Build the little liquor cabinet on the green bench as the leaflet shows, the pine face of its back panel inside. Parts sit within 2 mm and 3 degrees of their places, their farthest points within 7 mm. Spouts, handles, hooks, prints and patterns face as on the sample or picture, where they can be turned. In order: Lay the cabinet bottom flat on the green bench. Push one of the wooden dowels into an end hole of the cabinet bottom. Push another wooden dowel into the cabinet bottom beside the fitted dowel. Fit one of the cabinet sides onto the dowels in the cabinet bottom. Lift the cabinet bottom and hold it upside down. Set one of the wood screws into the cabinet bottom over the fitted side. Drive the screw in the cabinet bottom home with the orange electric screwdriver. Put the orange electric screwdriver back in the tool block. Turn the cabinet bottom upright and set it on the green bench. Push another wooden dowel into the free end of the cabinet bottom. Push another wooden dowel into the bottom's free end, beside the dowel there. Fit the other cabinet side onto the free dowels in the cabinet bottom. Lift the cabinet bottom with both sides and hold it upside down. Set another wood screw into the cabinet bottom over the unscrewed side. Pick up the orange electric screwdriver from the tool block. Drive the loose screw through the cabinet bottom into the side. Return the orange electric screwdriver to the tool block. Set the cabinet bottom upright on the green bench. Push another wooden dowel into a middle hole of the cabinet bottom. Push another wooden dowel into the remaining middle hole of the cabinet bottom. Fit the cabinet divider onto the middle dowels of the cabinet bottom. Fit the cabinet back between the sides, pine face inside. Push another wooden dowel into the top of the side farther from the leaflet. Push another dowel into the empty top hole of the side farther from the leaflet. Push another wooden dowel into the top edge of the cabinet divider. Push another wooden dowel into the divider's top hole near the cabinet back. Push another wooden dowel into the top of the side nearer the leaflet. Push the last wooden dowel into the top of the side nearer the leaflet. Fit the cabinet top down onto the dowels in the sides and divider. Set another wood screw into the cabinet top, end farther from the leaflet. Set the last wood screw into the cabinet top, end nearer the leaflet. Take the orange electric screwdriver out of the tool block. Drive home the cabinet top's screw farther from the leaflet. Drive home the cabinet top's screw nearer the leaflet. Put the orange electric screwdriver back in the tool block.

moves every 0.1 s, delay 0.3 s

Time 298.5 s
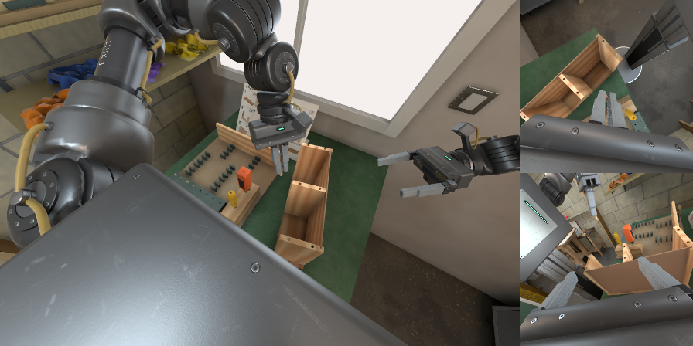C556 R581594311406534498508527596110e638557247 L515589309515593466404506473006e449522363 E534555

L521528457501506502500
L518534461502506502500
L515539466502505502500
L513540470502504501500e548525479
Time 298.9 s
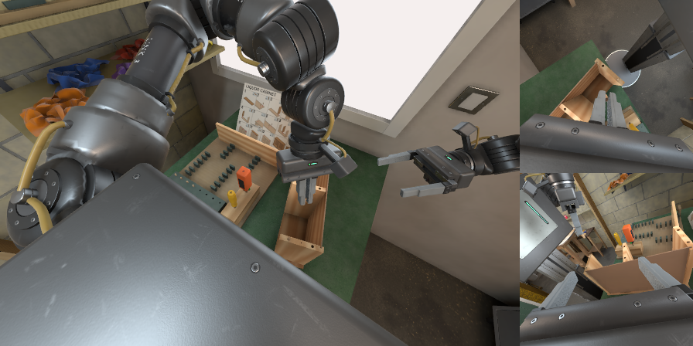C556 R581593311406534498508527596110e638557247 L526594290510594466402504481006e476521358 E534555

L509536477502504501500
L506527485502503501500
L503516492
L501507497
